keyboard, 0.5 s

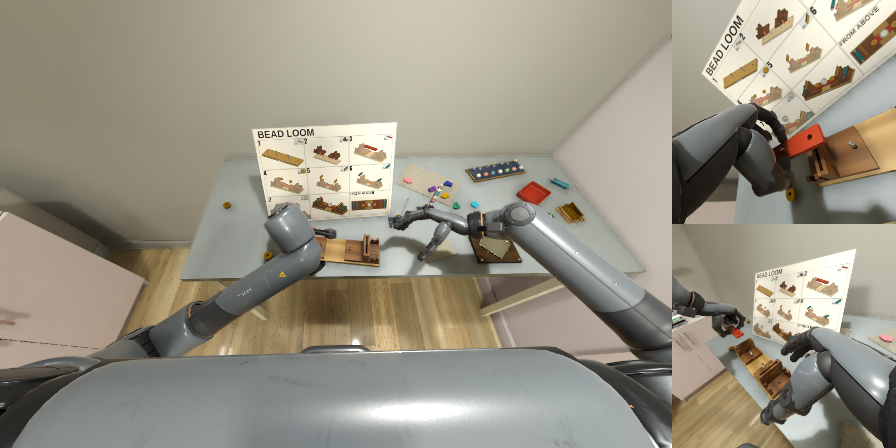R 194 508 287, -69 65 -33, -44 -1 90, 84, tips 17 -4 124, 28 96 125, 6 97 125, -17 97 121. L -125 538 332, -19 98 1, 16 4 -99, 11, tips 17 -27 108, 25 -64 109, 6 -45 63, -14 -43 56. Base. Camera 650, 0 83 55, 100 0 0

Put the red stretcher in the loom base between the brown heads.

L> d98 f29 s8 e1 x11
